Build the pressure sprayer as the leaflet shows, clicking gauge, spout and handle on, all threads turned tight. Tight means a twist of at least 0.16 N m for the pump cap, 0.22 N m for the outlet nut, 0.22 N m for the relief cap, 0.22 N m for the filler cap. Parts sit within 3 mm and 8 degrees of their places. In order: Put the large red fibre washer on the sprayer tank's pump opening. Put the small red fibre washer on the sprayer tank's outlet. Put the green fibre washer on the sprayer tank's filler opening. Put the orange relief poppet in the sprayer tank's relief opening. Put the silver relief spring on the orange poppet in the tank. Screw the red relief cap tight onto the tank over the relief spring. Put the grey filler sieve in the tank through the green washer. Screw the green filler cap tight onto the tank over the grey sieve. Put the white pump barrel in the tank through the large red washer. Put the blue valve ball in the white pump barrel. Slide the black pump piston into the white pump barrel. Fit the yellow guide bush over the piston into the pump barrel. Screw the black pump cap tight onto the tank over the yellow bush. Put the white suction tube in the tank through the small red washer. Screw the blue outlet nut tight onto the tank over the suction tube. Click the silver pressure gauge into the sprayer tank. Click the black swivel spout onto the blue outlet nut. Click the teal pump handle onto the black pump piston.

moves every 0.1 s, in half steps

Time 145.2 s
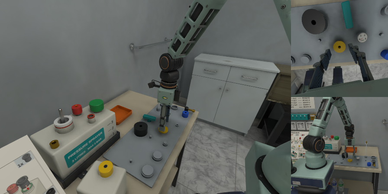C528 R521605377501600500536500593061e550464334

hold
R499506502
R499516502
R497522501
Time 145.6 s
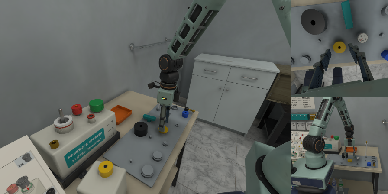C528 R521606377501600500536500593061e550464335

R500522500
R500520500
R500520500
hold
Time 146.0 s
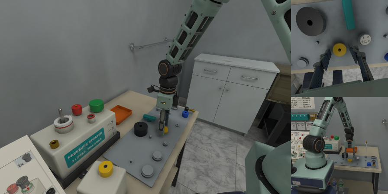C528 R521611377501600500536500593061e548467338

hold
R500500500500498500476
hold
R500500500500500500500
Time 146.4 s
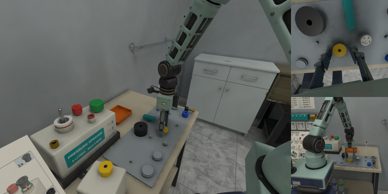C528 R520611377501600500535500594053e547467338

hold
hold
hold
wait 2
R496484499
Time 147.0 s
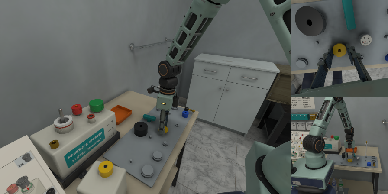C528 R521611377501600500535500594044e547467338

R485466493
R459446483500496500500
R433434472500494500500
R415432464500492500500
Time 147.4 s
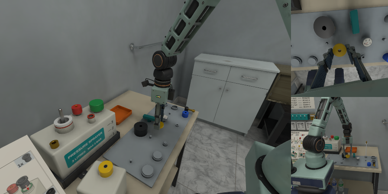C528 R512600374501600500533499594044e548462330

R405434461500492500500
R401436460500492500500
R401438460498492499500
R400438459497492501500
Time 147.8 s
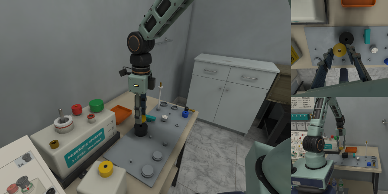C528 R491586365502600501527499596044e544460322

R400440458499492502500
R402442458500492500500
R401442460500492500500
R399442461499490502500
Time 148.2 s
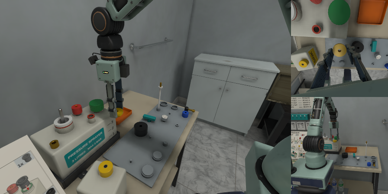C528 R469573356502600501521499598044e537462319

R400440459499490502500
R402442458500492500500
R400446459500492500500
R400452459499492502500
